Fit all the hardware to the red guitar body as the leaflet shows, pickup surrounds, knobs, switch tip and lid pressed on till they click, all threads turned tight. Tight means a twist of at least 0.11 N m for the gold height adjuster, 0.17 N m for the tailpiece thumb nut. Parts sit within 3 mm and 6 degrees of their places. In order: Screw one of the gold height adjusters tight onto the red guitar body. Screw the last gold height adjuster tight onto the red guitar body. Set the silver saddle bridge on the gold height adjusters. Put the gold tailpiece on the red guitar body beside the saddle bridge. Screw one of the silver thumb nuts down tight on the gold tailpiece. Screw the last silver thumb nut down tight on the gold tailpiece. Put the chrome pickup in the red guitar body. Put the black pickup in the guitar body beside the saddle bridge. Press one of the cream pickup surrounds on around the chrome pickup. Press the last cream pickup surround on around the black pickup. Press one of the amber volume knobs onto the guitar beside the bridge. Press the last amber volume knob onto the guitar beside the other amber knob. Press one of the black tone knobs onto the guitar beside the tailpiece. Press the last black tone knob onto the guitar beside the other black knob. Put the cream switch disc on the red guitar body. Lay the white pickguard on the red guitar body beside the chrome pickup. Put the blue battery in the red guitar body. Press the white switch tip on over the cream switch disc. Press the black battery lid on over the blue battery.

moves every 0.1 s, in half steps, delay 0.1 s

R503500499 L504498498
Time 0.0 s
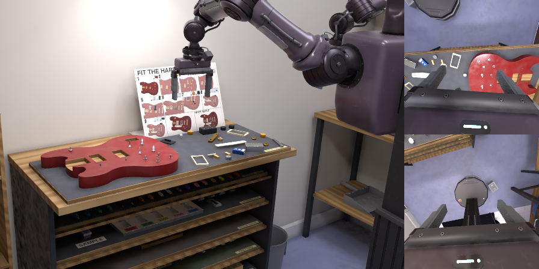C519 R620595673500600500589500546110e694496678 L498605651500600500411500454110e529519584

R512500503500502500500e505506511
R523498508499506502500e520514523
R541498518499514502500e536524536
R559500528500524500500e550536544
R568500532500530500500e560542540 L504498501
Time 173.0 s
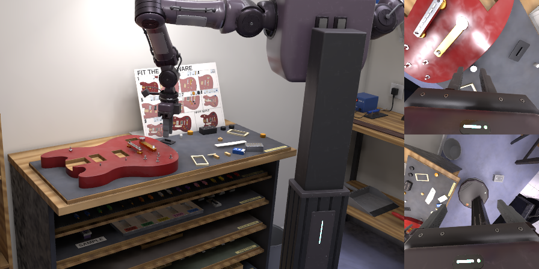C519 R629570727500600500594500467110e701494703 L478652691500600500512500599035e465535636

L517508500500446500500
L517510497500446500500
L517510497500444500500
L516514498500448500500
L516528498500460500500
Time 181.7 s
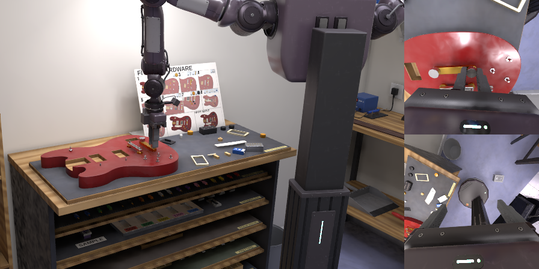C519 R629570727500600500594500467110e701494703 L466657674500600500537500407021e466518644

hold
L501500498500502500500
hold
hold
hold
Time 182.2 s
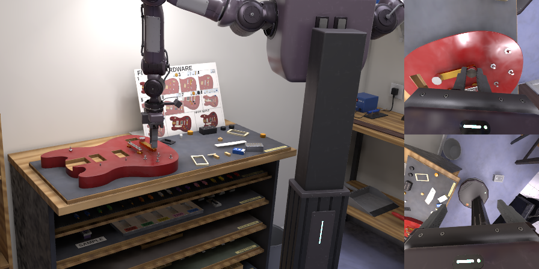C519 R629570727500600500594500467110e701494703 L466657674500600500527500404026e466518644

hold
L504498498500492500500
L504498498500456500500
L504498498500416500500
L501498498500398500500
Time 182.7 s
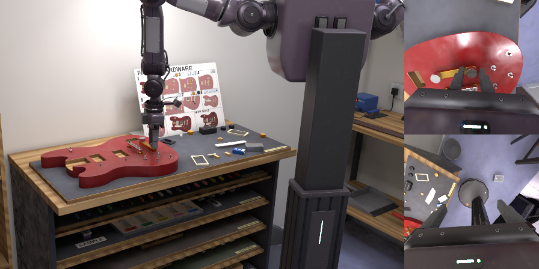C519 R629570727500600500594500467110e701494703 L466657674500600500549500413031e466518643

L501498498500396500500
L503498499500396500500
L503498499500396500500
L503498499499394502500
L502498497499394502500
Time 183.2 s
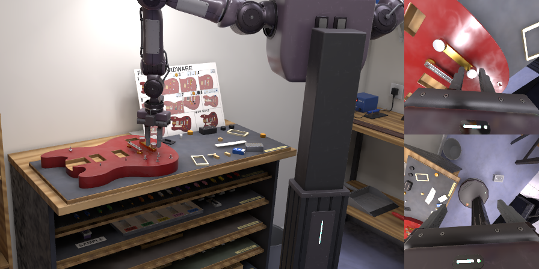C519 R629570727500600500594500467110e701494703 L466657674501600500600499493031e466520639

L503498499502396501500
L501500498500396500500
L501500498500396500500
L503498499500394500500
L504498498500394500500
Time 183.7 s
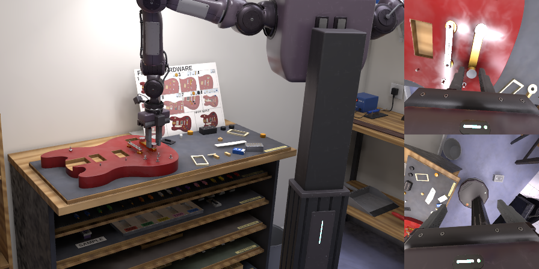C519 R629570727500600500594500467110e701494703 L465657674500600500559500581031e466522636

L501498498499396502500
L501498498499396502500
L503498499500396500500
L504498498500394500500
L501498498500394500500
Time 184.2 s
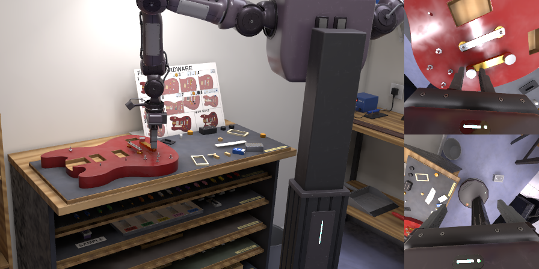C519 R629570727500600500594500467110e701494703 L466657674500600500463500593031e466523635

L502498497500396500500
L504498498500396500500
L503498499500396500500
L501498498500396500500
L501498498500394500500
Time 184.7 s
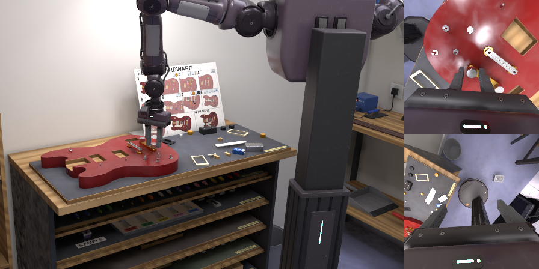C519 R629570727500600500594500467110e701494703 L466657674500600500402500519031e467524633

L503498499500394500500
L501498498500396500500
L502498497500398500500
L501498498500414500500
L503498499500438500500
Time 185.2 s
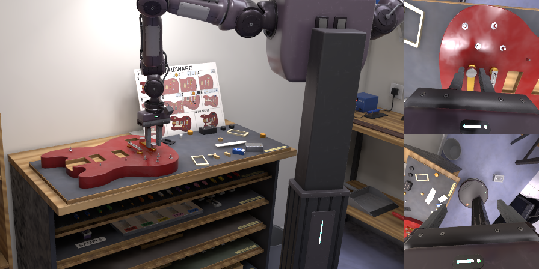C519 R629570727500600500594500467110e701494703 L466657674500600500429500429031e467525632

L504498498500466500500
hold
L501498498
L501498498500500500469
hold
hold
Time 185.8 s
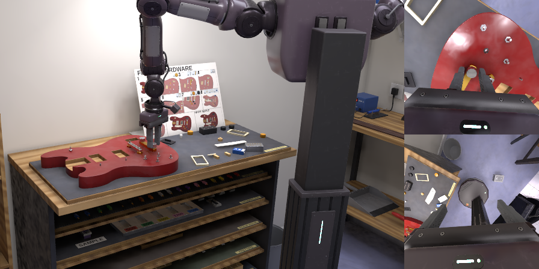C519 R629570727500600500594500467110e701494703 L466657674500600500447500415031e467525632

hold
hold
hold
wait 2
L503498499500546500500
L503500499500590500500
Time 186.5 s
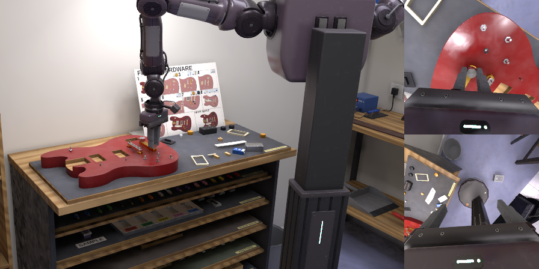C519 R629570727500600500594500467110e701494703 L466657674500600500435500424020e467525632

L503500499500602500500
L501500498502604501500
L501500498502606501500
L501500498500604500500
L501500498500604500500
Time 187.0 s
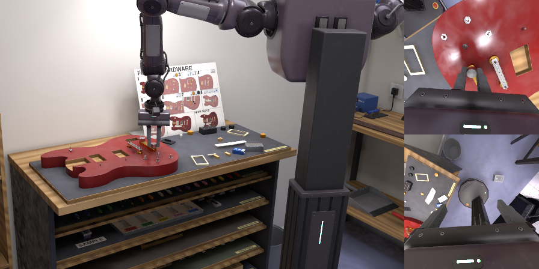C519 R629570727500600500594500467110e701494703 L466657674500600500401500513020e466524633

L501500498500606500500
L501500498500604500500
L501500498502604501500
L501500498500604500500
L501500498500604500500
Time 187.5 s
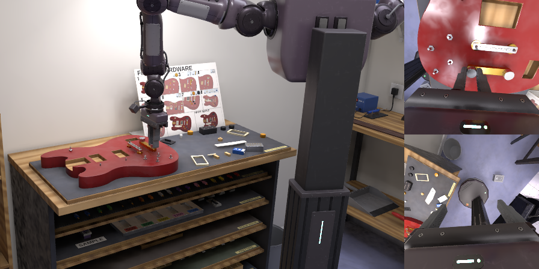C519 R629570727500600500594500467110e701494703 L466657674500600500457500590020e466523635

L501500498502606501500
L501500498502606501500
L501498498500604500500
L501498498500604500500
L501498498500604500500
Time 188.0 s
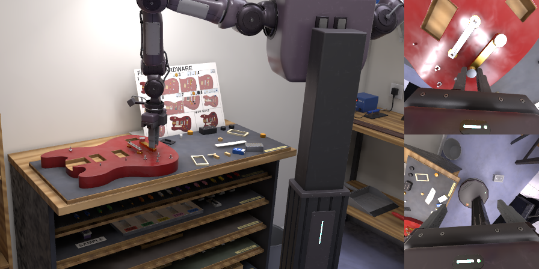C519 R629570727500600500594500467110e701494703 L466657674500600500561500579020e466522637

L501498498500604500500
L503498499501606498500
L503498499501606498500
L503498499500604500500
L501500498500604500500
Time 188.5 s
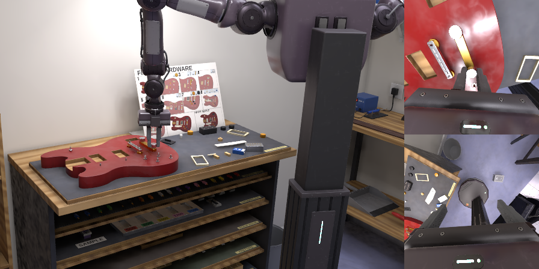C519 R629570727500600500594500467110e701494703 L466657674500600499600500501020e466520640

L501500498501604498500
L501498498501604498500
L501498498500606500500
L501498498500602500500
L501498498500584500500
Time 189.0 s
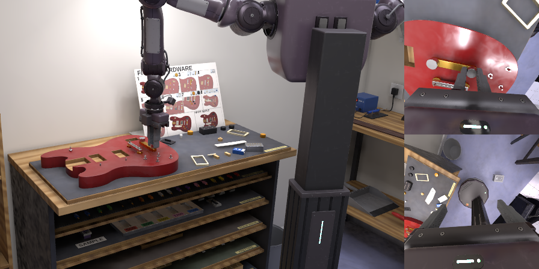C519 R629570727500600500594500467110e701494703 L466657674500600500556500417020e466518643

L501498498500564500510
L501498498500534500500
L501498498500510500500
hold
hold
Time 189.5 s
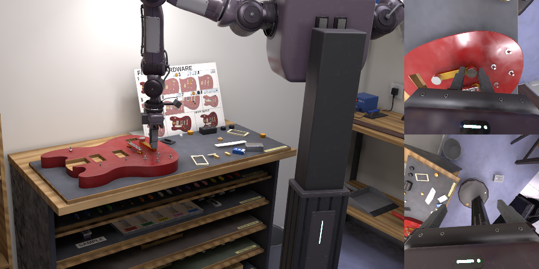C519 R629570727500600500594500467110e701494703 L465657674500600500528500404030e466518645

hold
L504498498500492500500
L504498498500456500500
L503498499500416500500
L503498499500398500500
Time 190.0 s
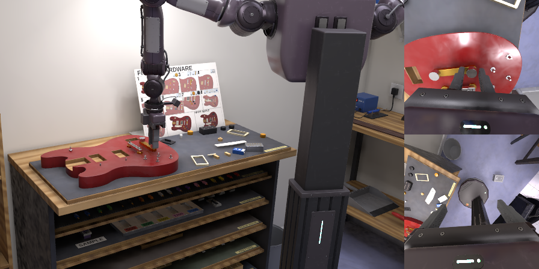C519 R629570727500600500594500467110e701494703 L466657674501600500558499419030e466519643

L501500498500396500500
L502500497499396502500
L503498499499394502500
L504498498500394500500
L501498498502394501500
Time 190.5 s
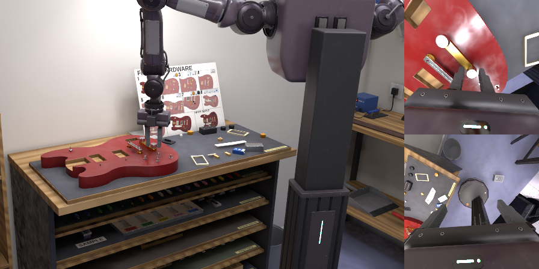C519 R629570727500600500594500467110e701494703 L466657674501600500599499516030e466521639

L501498498500396500500
L504498498500396500500
L503498499499396502500
L501498498499394502500
L501498498500394500500
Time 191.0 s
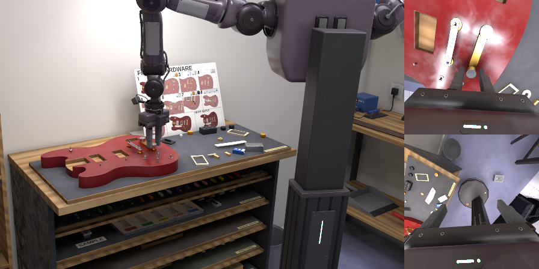C519 R629570727500600500594500467110e701494703 L465657674500600500548500588030e466522637

L504498498500396500500
L503498499500396500500
L502498497500394500500
L501498498500394500500
L503498499500396500500
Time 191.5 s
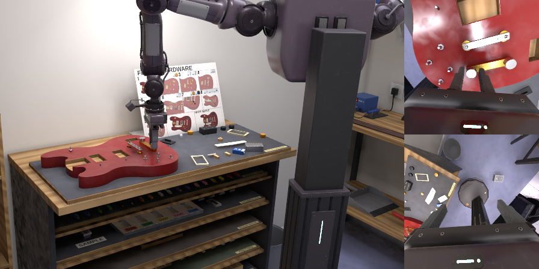C519 R629570727500600500594500467110e701494703 L465657674500600500452500588030e466523635

L503498499500396500500
L504498498500396500500
L502498497500394500500
L502498497500394500500
L501498498500396500500
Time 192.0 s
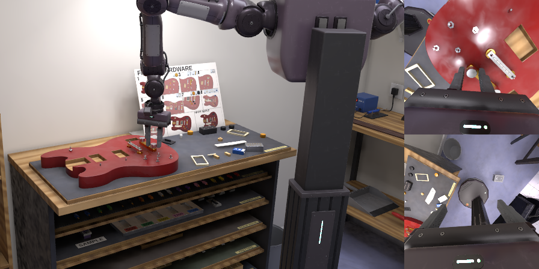C519 R629570727500600500594500467110e701494703 L466657674500600501400500506030e467524633

L503498499498396499500
L502498501500394500500
L501498498500398500500
L502498497500416500500
L502498497500436500500
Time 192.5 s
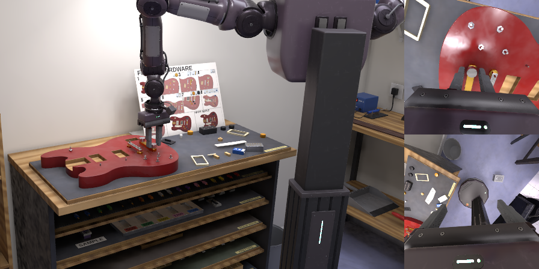C519 R629570727500600500594500467110e701494703 L466657674500600500436500423030e467525632

L504498498500466500500
L503498499500490500500
hold
L501498498500500500469
hold
hold
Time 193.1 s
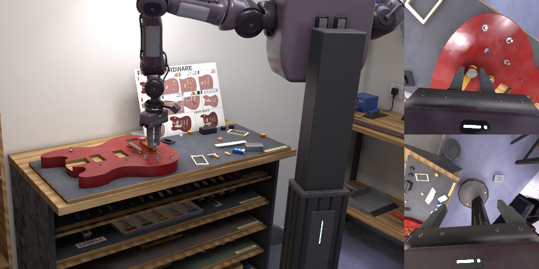C519 R629570727500600500594500467110e701494703 L466657674500600500449500414030e467525632

hold
hold
hold
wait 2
L503498499500544500500
L503498499500590500500
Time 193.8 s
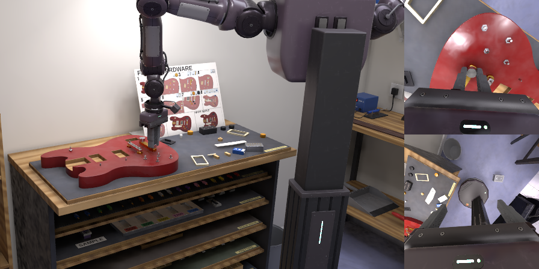C519 R629570727500600500594500467110e701494703 L466657674500600500438500422021e467525632

L503498499502604501500
L503498499502604501500
L503498499500606500500
L503498499500606500500
L503498499500606500500
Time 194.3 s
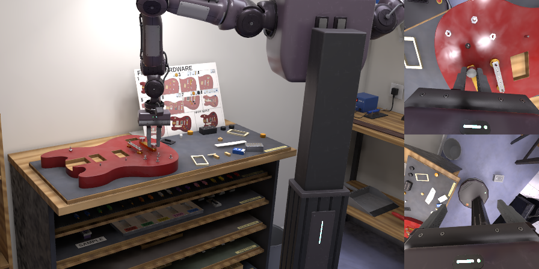C519 R629570727500600500594500467110e701494703 L466657674500600500400500501021e466524633

L503498499500604500500
L503498499500604500500
L503498499500606500500
L503498499501606498500
L503498499501604498500
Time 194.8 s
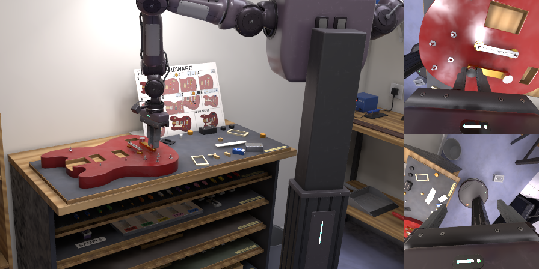C519 R629570727500600500594500467110e701494703 L466657674500600500447500585021e466523635

L503498499500604500500
L503498499502606501500
L503498499502606501500
L503498499500604500500
L502498501500606500500
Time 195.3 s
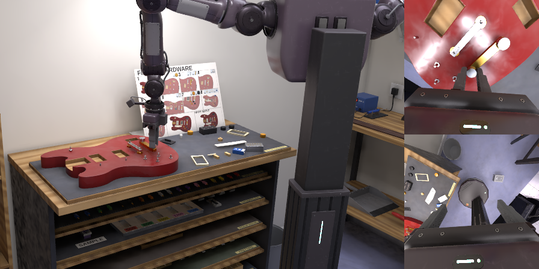C519 R629570727500600500594500467110e701494703 L466657674500600500543500590021e466522637

L502498501500606500500
L502498501501604498500
L502498501501604498500
L502498501502606501500
L503498499502606501500e500498500
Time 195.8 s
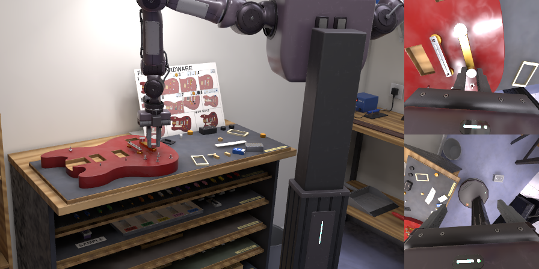C519 R629570727500600500594500467110e701494703 L466657674500600499599500512021e466520640

L503498499501604498500
L503498499501604498500
L503498499500606500500
L503498499500602500500
L503498499500584500500
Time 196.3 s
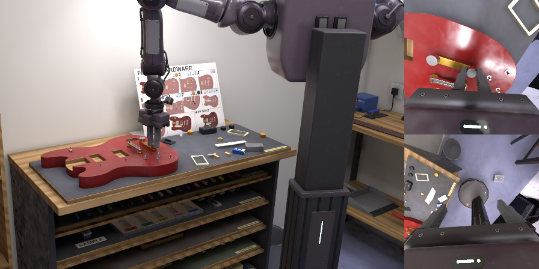C519 R629570727500600500594500467110e701494703 L466657674500600499563500422021e466520642

L503498499501564498510
L503498499501536498500
hold
hold
hold
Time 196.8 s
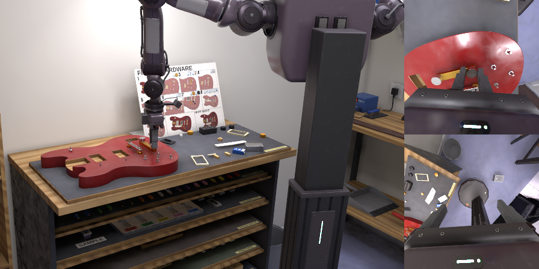C519 R629570727500600500594500467110e701494703 L466657674500600500528500404031e466519643

hold
L502498497500492500500
L501498498500456500500
L501498498499416502500
L502500497499398502500
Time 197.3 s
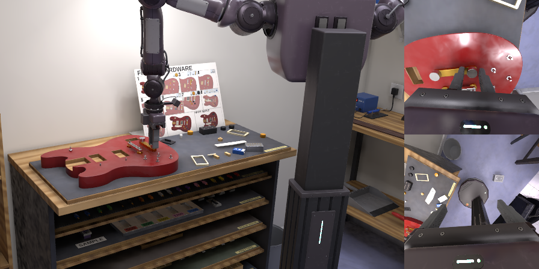C519 R629570727500600500594500467110e701494703 L465657674500600500558499419031e466520641

L504500498500396500500
L501498498500394500500
L501496498500394500500
L504498498500394500500
L503498499499396502500
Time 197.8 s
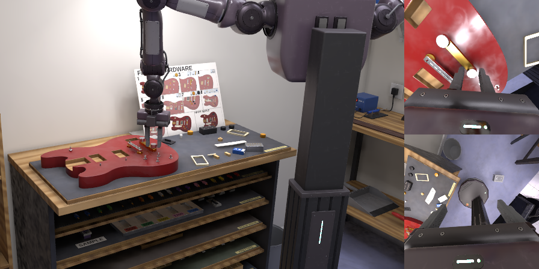C519 R629570727500600500594500467110e701494703 L466657674501600500599499516031e466521638

L501498498499396502500
L501498498502396501500
L501498498502394501500
L504498498500394500500
L504498498500396500500
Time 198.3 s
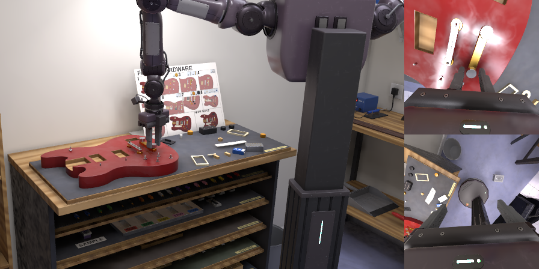C519 R629570727500600500594500467110e701494703 L466657674500600501548499588031e466522636

L503498499500396500500
L503498499500394500500
L502500497498394499500
L501498498500396500500
L501498498500396500500
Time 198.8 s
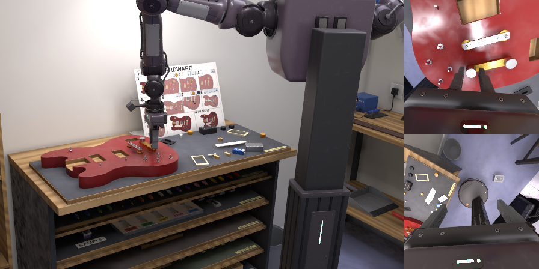C519 R629570727500600500594500467110e701494703 L466657674500600500452500588031e466523634

L503498499500396500500
L504498498500394500500
L502498497500394500500
L501498498500396500500
L501498498498396499500
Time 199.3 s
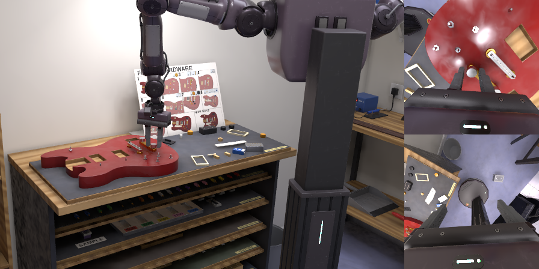C519 R629570727500600500594500467110e701494703 L466657674500600500400500507031e466524633

L501498498500394500500
L503498499500394500500
L503498499500398500500
L502498497500416500500
L502498497500438500500
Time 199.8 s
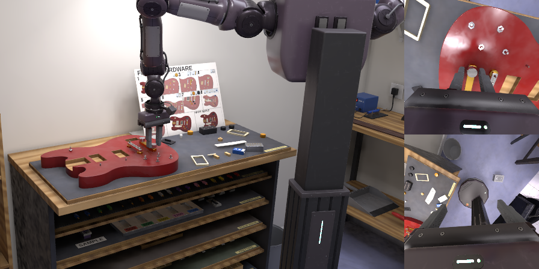C519 R629570727500600500594500467110e701494703 L466657674500600500440500420031e467525632

L503498499500466500500
L503498499500488500500
hold
L501498498500502500469
hold
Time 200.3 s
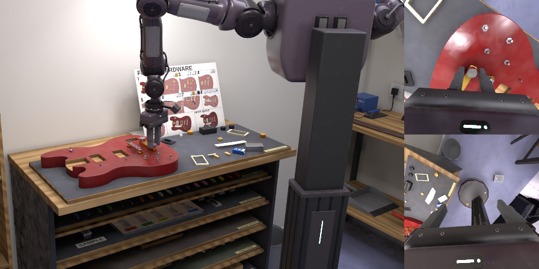C519 R629570727500600500594500467110e701494703 L466657674500600500449500414031e467525632

hold
hold
hold
hold
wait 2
L503500499500544500500
